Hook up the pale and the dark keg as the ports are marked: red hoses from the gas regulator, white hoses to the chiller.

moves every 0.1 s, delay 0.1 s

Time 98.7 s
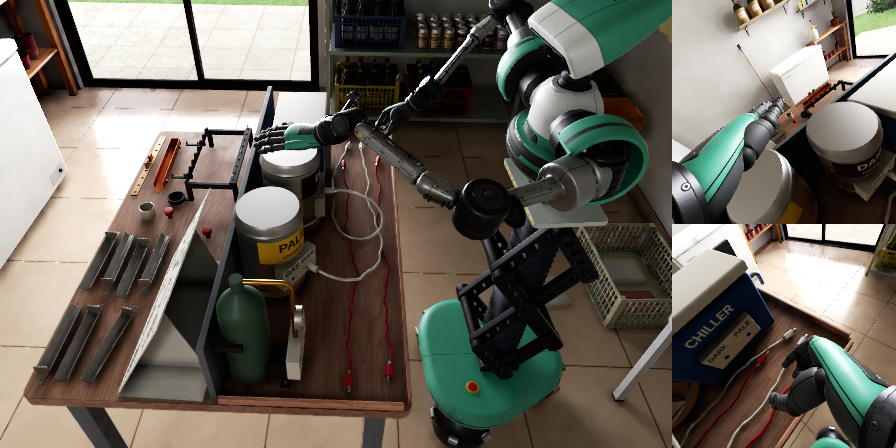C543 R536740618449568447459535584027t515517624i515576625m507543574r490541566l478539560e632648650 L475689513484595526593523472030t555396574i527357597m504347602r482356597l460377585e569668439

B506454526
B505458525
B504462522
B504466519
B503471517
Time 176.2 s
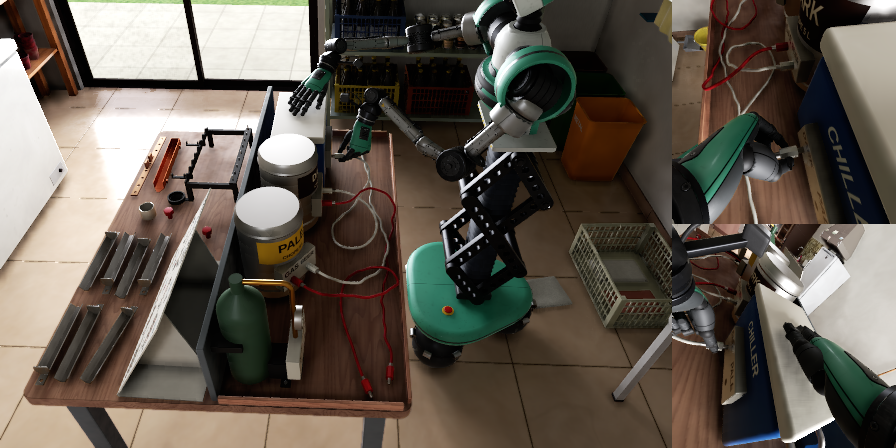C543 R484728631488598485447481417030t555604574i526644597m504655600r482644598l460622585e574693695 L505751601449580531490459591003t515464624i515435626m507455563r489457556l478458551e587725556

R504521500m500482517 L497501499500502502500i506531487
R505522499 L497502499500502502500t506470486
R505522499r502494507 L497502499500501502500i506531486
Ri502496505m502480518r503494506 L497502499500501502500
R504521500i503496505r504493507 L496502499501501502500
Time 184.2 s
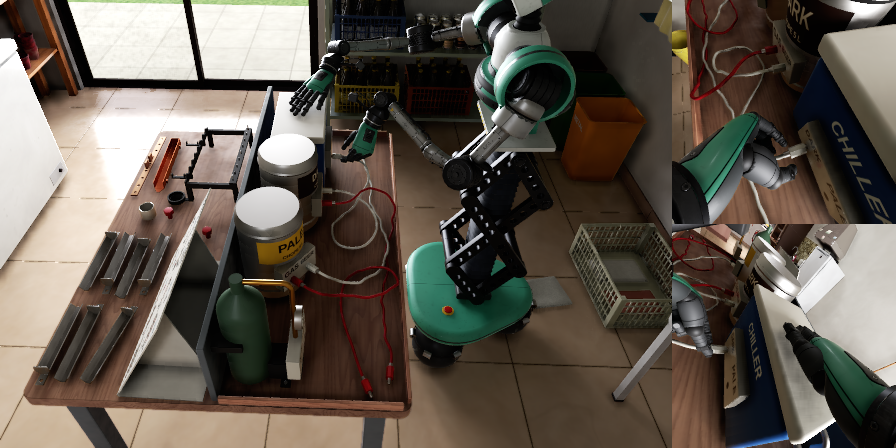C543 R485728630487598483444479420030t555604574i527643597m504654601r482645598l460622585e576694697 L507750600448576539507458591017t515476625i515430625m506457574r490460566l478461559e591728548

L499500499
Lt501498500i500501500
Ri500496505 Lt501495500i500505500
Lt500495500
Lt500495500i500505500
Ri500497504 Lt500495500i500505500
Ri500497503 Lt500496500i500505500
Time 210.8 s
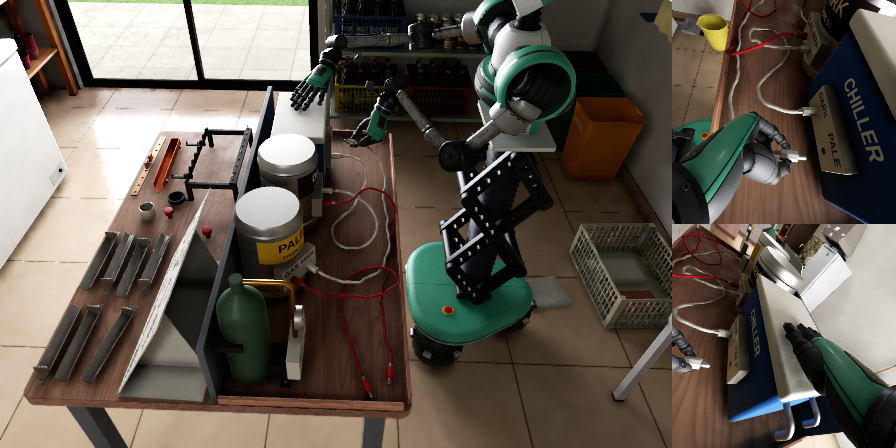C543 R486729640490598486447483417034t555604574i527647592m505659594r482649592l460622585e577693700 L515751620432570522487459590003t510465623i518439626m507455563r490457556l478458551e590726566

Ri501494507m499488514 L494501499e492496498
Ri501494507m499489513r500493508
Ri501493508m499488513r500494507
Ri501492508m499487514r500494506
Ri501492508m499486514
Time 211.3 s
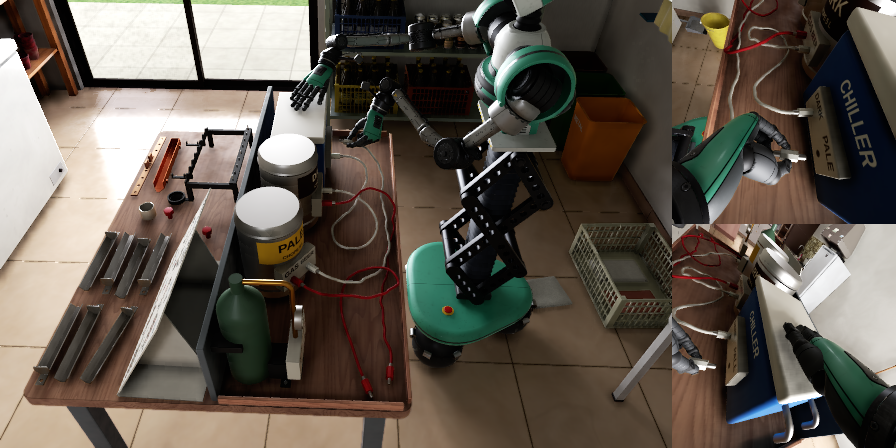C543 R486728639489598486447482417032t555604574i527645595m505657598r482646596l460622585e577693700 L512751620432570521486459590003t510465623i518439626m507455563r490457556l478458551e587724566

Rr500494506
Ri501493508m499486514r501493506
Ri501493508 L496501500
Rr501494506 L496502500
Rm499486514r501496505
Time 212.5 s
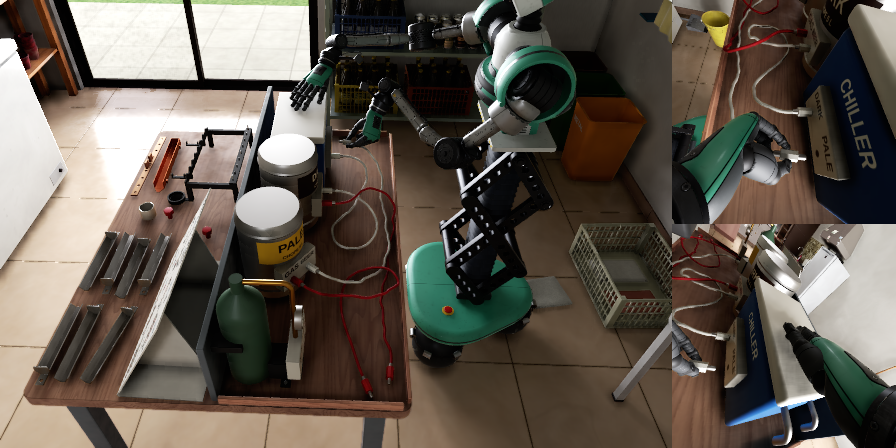C543 R485728639489598485447481417030t555604574i526643597m504654601r482644598l460622585e577693700 L512751620432570522484457589003t510465623i518439626m507455563r490457556l478458551e587723566

Rm499484515r501495505 L495501499507494496500
Rm499485515 L496502500508494496500
Ri501495505r501496504 L496501500508494497500
Rm499484515 L496501500507494497500
Rm499486514 L496501499507494496500
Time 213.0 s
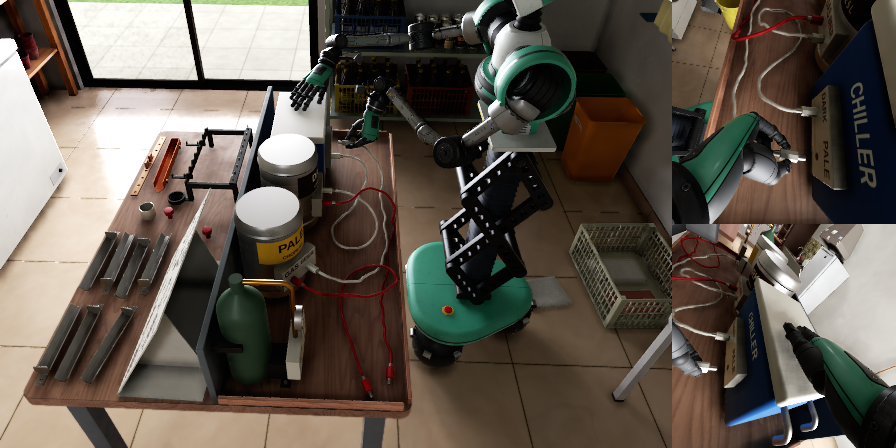C543 R485728639488598485447481418030t555604574i527643598m504654601r482644598l460622585e577693700 L511752620434571524473448581003t510465623i518439626m507455563r490457556l478458551e587723568

Rr501496504 L496501499508494496500
Ri501496505m499485514 L496501499507494497500
Rr501497504 L497502500505495498500
L497501500503497499500
Ri501496504m499483516 L497501500
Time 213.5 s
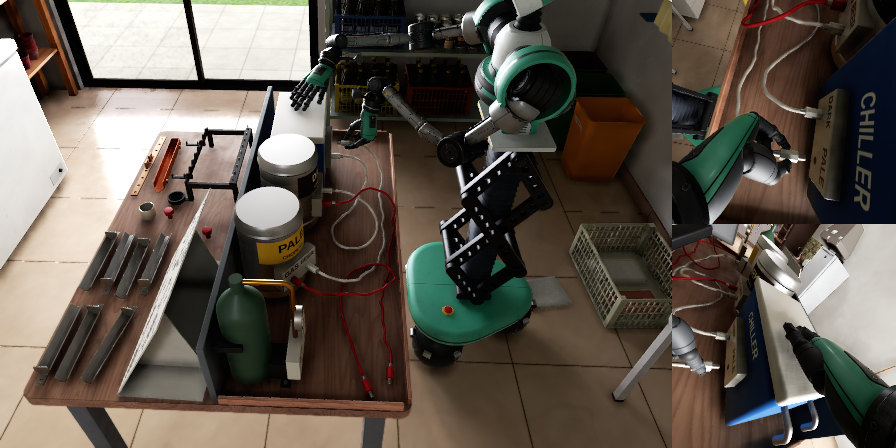C543 R485728639489598485447481417030t555604574i527643597m505655600r482645598l460622585e577693700 L510752620436572526462441571003t510465623i518439626m507455563r490457556l478458551e590724572

Ri501495505m499482516
Rr500497503
Rm499482516
Rm499482517
Rm499481517r501497503
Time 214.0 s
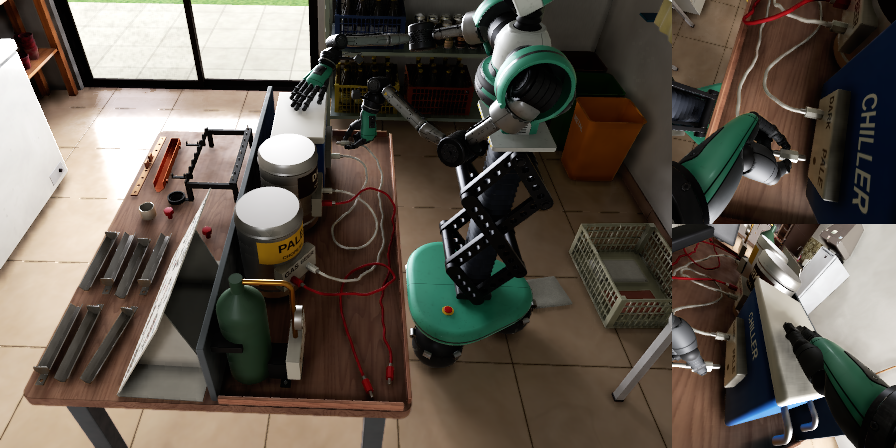C543 R485728639489598485447481418030t555604574i527643597m504654600r482645598l460622585e577693700 L510752620435572526462440570003t510465623i518439626m507455563r490457556l478458551e591724573

L497501500
L494500500501501500500
Ri501496504 L491500500501502501500
Rm499481518 L489501500500502501500e492497495
L488501500e490495495
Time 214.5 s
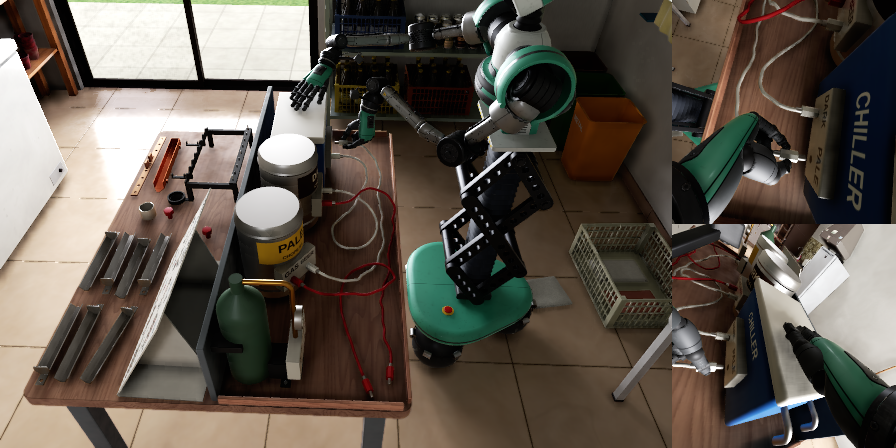C543 R485728639489598485447481418030t555604574i527643597m504654601r482644598l460622585e577693700 L508752620435571528464439571003t510465623i518439626m507455563r490457556l478458551e590724573

Rm499480518 L489501500
L492501500
hold
Rm499479518
Rm499479518
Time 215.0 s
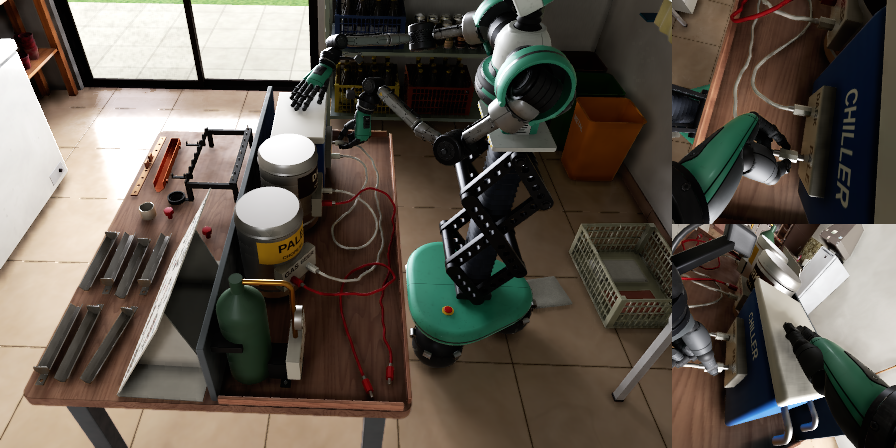C543 R485728639488598485447481418030t555604574i527643597m504654601r482644598l460622585e577693700 L505752620435571528464439571003t509465623i518439626m507455563r490457556l478458551e587722572

Rr501498502
R503518501 Lt509473489i503528487
R506521499 Lt509472488i503530486
R507522499i502497504m499479519 L495501500t509471488
R506522499 L493501501500500499500i505530486
Rm502477520 L490500503
Ri505496504 L487500503
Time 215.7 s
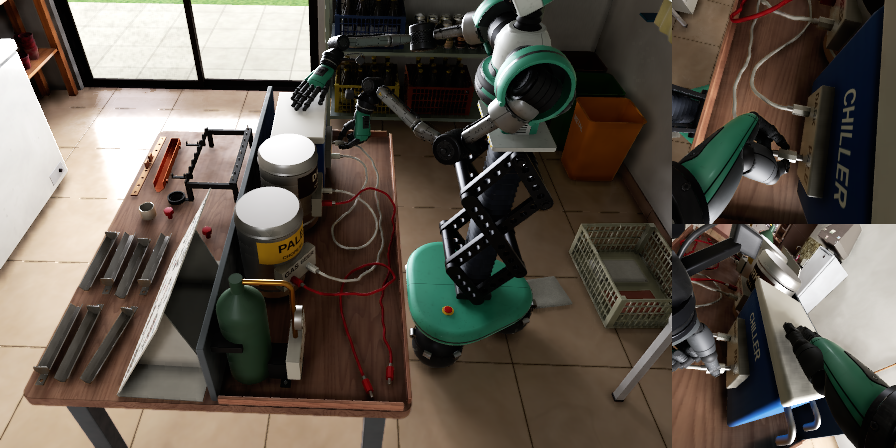C543 R486728638488598485446480418031t555604574i525645596m502656599r481645596l460622585e578693700 L505752620435571528464439571002t507464623i516439626m507455563r490457556l478458551e586721572

Rm503476521r503497504 L487499503
R503520500i506496504m504475521 L490500503
Ri506495505r503497504
Rm505474522r504497504
Ri506495505
R505520500i507495505m505474522 L492500502500501500500e495496498
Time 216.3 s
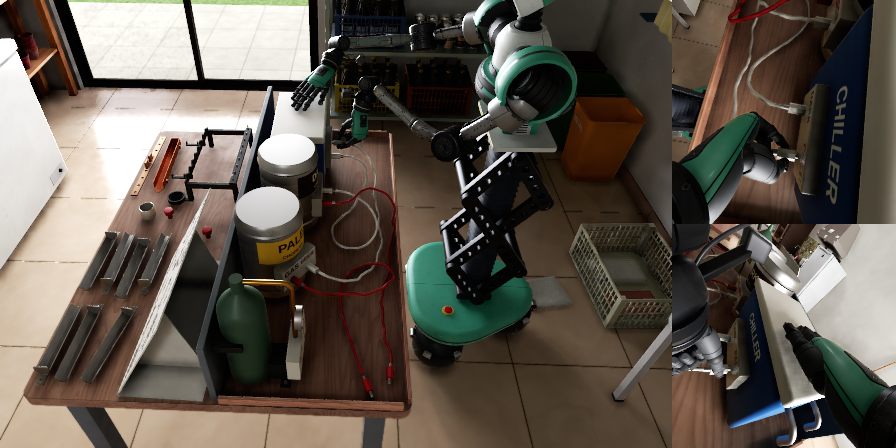C543 R486728638488598485445480419030t555604574i525644596m502655600r481645597l460622585e578693701 L503752620436572528463440571001t506462622i516437626m507455563r490457556l478458551e585720573

R508520498m505473522r504496504 L491500501500502497500e491494498
R509521498i507495506 L491499501501502496500e490492499
Rm507473523 L490499502e491493499
R507520499m508472523 L489499503e492493499
Ri506496504 L489500503500500501500e493494501
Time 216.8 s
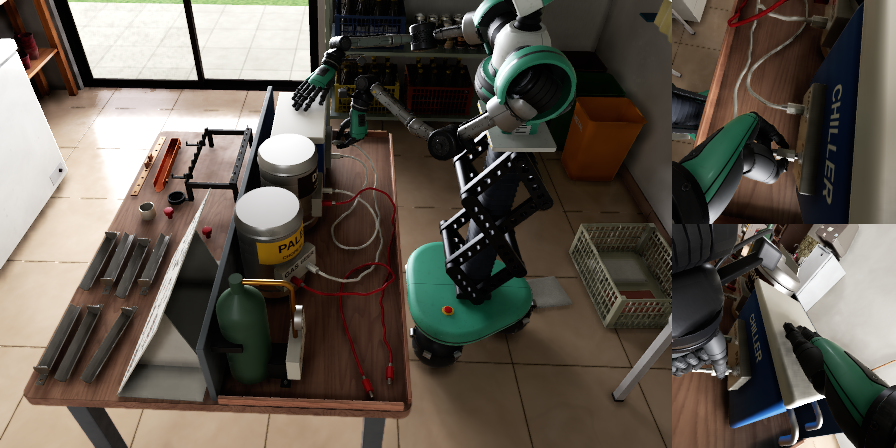C543 R487728638488598485444480420030t555604574i526644596m501655600r482645597l460622585e579693701 L503751620440575529461442571000t506461622i516436626m507455563r490457556l478458551e582718572

Rm509471524 L489500503
hold
Rm510470524
Ri506495505r503496505
Rm511470524
L490500503501500500500
R507521499i505495505m512469524 L489499504501500499500
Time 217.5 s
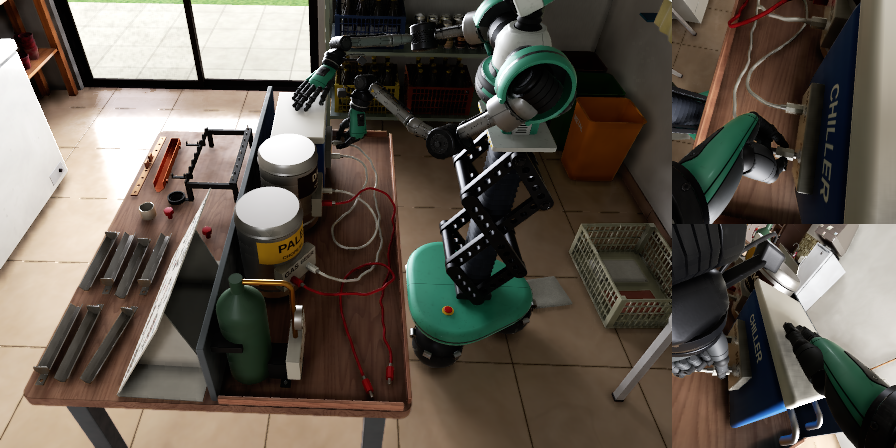C543 R487728638488598485443481420030t555604574i527644596m501655600r482645597l460622585e579693701 L502751620440575528461442572000t505459621i515435626m507455563r490457556l478458551e581717572

Ri505494505m513469524r503497504 L489499504501500498500
R507521499 L489499504
Rr503495505 L489499504
Ri505494506m514469523r504493507 L489499504t512479490i506536484
Ri504494506m515469523 L489500504
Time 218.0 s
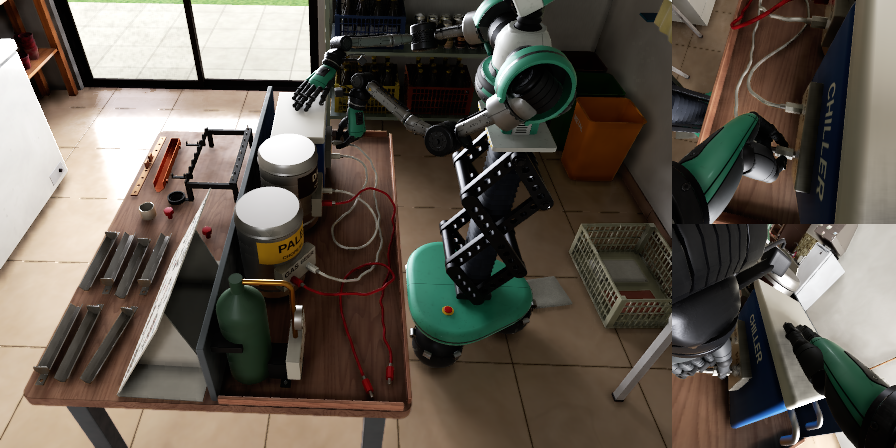C543 R488728637488598485443481420030t555604574i528643596m501655600r482645597l460622585e579693702 L502751620443577528458444571000t505457621i515433627m507455563r490457556l478458551e580715574

Ri504494507r503497503 L489500504
Ri503494506m516470523r503497503
hold
Ri503495505m516469523r503497503
Rm517469523
Ri502495506 L489500504500500501500
Ri502495506m518469523 L489499505
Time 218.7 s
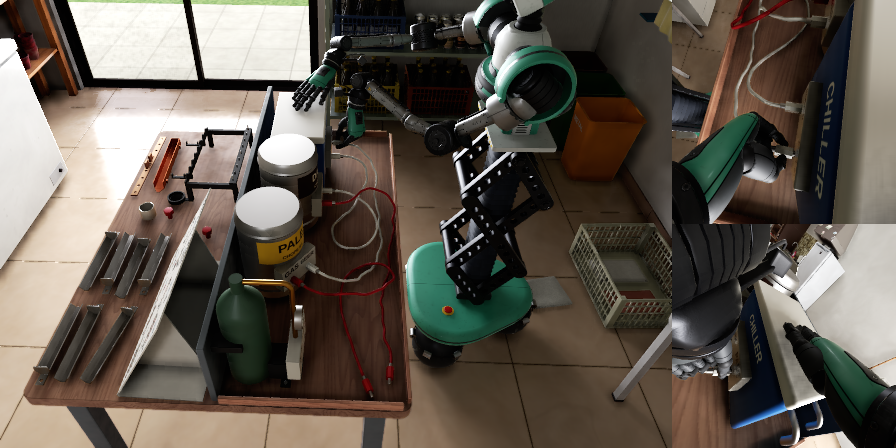C543 R487728637488598485443481420030t555604574i528643597m502655600r483645597l460622585e579693702 L502751621443577527458444571000t506456620i515432627m507455563r490457556l478458551e579715574

hold
Ri502495505 L489499505
Ri501496504m518468523r501497504 L491500505
L490500505
Ri500495505 L490501504
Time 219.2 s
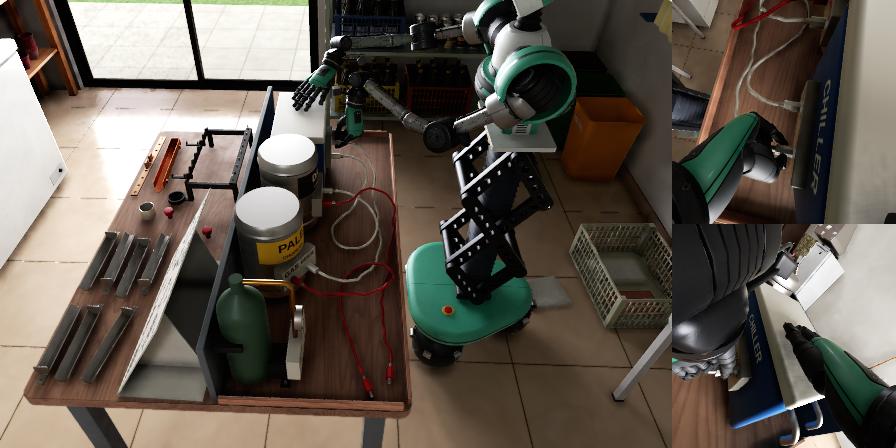C543 R487728637488598485443480420030t555604574i528643597m503655600r483645597l460622585e579694702 L501750621443578526457444571000t507456620i516431627m507455563r490457556l478458551e579714575

Rm519468523
Rr501497503 L490500503
hold
Ri500496505 L490499503
Ri499496505m520468523r500496503 L490499504
L490500504
Rr500496504
Ri499496504r500498503
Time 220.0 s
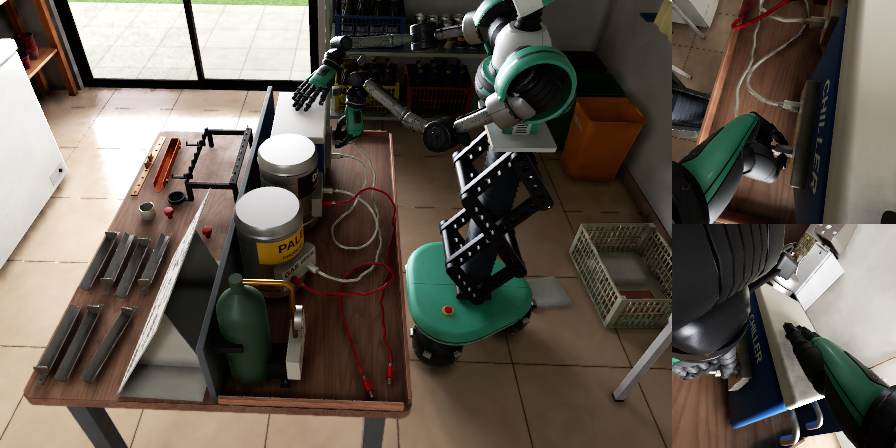C543 R487728637488598485443481420030t555604574i528644597m503655600r483645597l460622585e579693702 L500750621443578527457445571000t507455620i515431627m507455563r490457556l478458551e578713575

Rm521468523
Rr501497504
R507521499i499496505r501496504
R506520500m522467523 L492500503
R503518501 L496501502
R501517502i499497504r500496505 L498501501
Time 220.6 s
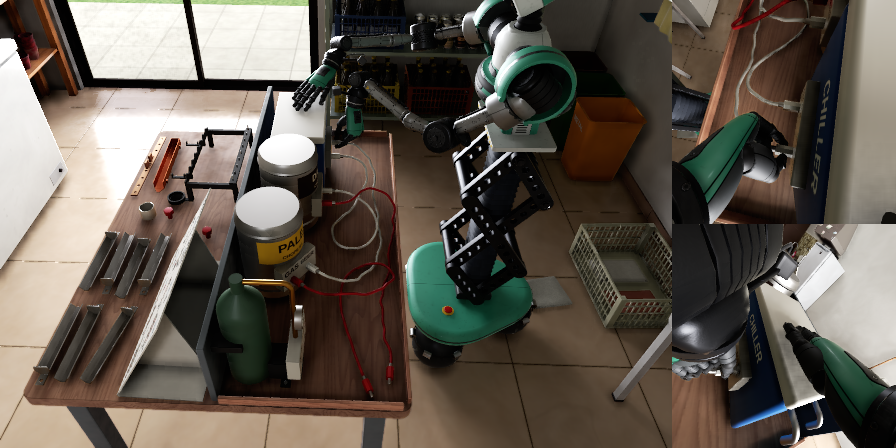C543 R487728638488598485443481420030t555604574i527644597m503655600r483645597l460622585e579693702 L501750621443578527457444571000t507456620i516431627m507455563r490457556l478458551e579714575

R500515502r500495505 L500501501
R500515502i496496504m519468522r498496505 L500501501
R502515501r496497503
Ri496497503r496498503 Lt510477490i505535485
Ri496497502r495499502
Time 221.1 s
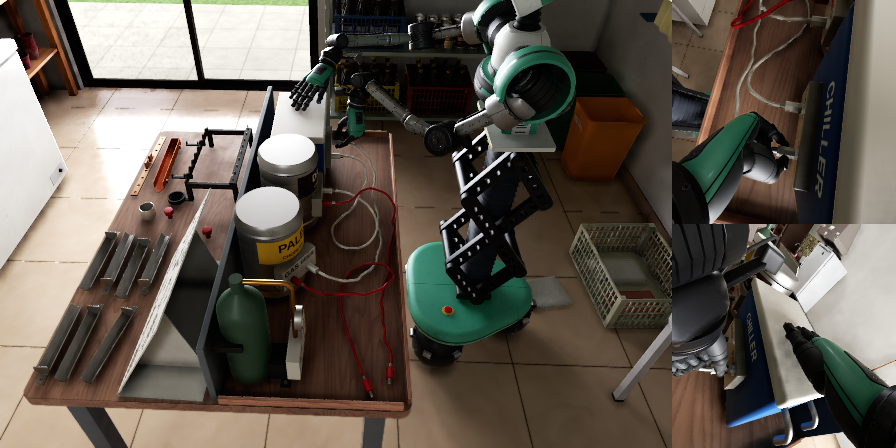C543 R485727638489598485444481419028t555604574i528642599m510653603r486643600l460622585e577693700 L501751621442577527458443571000t508458621i516434627m507455563r490457556l478458551e580715574

Ri496498501r495499501
Rm514470520r495497503 L498500502t506486495i503521494
Ri497497502r496495504 Lt501499500i501502500
Ri498497503r496499501 Lt500501500i500499500
Rm513471520r497499501 Lt500502500i499499500
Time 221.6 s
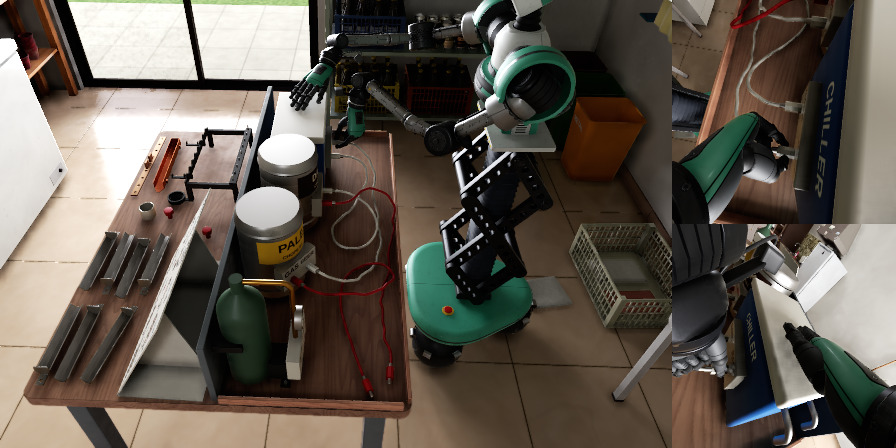C543 R485727638489598485444482419028t555604574i525641598m510652603r482643600l460622585e577692700 L501750621442577527459443571001t508459621i516432627m507455563r490457556l478458551e580715574

Rm512472520r497500499 Lt501503500i500499499
Ri499498502 Li500499499
Rm511472520 Lt502511502i500495499m500501504r500501502l500501501
Ri500498502m511472520r499500500 Lt504518502i499491498m500501506r500500504l501502505
Rm510472520r501500500 Lt505518502i499491498r500501504l500502504
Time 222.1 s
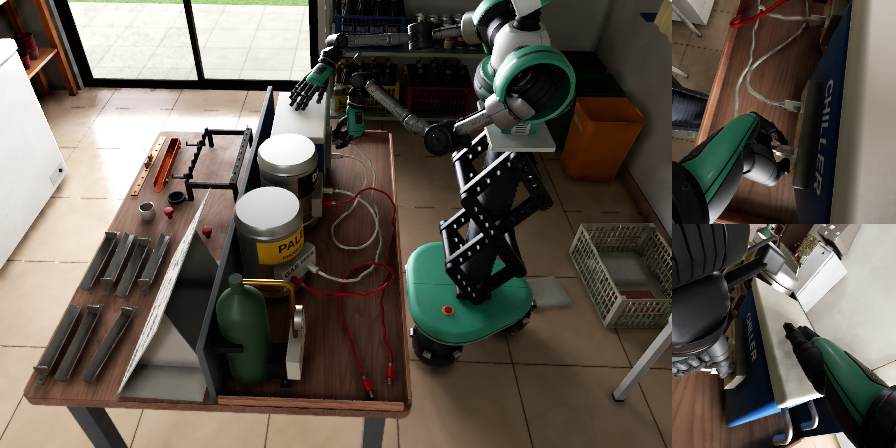C543 R485727639489598485444482419028t555604574i526641598m510653602r480644598l460622585e577692700 L501751621442577528459443571009t509466622i516427626m507456565r490458557l478459551e580715574

Lt505515502i499497500m500500506r500502507l501502504
Ri500498503m509472520 Lt507514502i500501500m500500506l500501504
Rr502499501 Lt508515502i500503501
R505514500i500498503m508473521r502500500 Lt510516502r500500502l500499503
R505508500i500500501 Lt511517502l501500502
